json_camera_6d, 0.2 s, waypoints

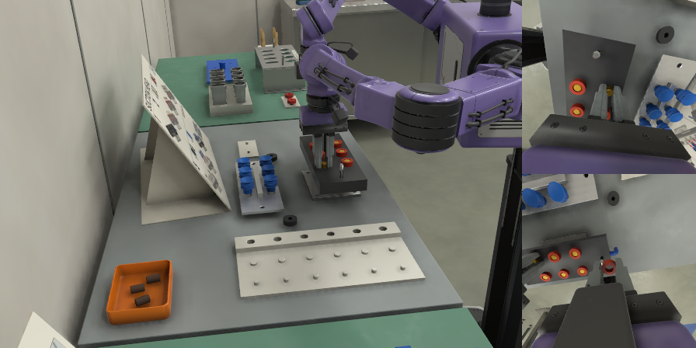R 131 -161 1322, 5 89 45, -10 -44 89, 25. L 136 -30 1187, 5 89 44, -99 9 -6, 12. Base. Camera 595, -5 -89 -44
{"right": {"position": [0.131, -0.161, 1.322], "rotation": [-0.994, 0.089, -0.069, -0.102, -0.440, 0.892], "gripper": 0.025}, "left": {"position": [0.136, -0.030, 1.187], "rotation": [0.095, 0.439, -0.894, -0.994, 0.091, -0.061], "gripper": 0.012}, "base": [0.000, 0.000, 0.000]}

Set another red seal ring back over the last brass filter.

{"right": {"position": [0.131, -0.161, 1.322], "rotation": [-0.993, 0.093, -0.073, -0.106, -0.437, 0.893], "gripper": 0.021}, "left": {"position": [0.136, -0.031, 1.187], "rotation": [0.095, 0.439, -0.894, -0.994, 0.089, -0.061], "gripper": 0.028}, "base": [0.000, 0.000, 0.000]}
